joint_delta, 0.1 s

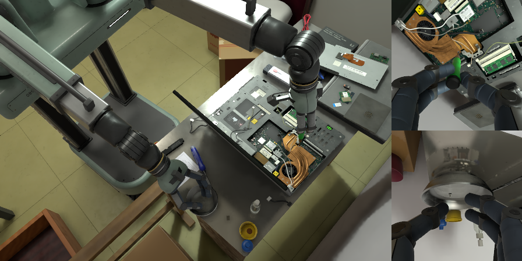R joints -3 69 73 9 -24 -103, 681 -124 37, 70 10 -71, -15 99 -1, 20, tips 0 -19 146, 12 18 147, -12 18 147. L joints 1 89 273 0 -77 -50, 796 179 139, 22 0 -98, -63 76 -14, 6, tips 0 11 145, 12 -11 146, -12 -13 146. Torso joints 636. Camera 864 -259 828, -36 32 -87, 78 62 -10

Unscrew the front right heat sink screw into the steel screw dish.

R500500500500499500501t500500500i500500500m500500500 L502497498499503897494t500485493i500511495m500514494
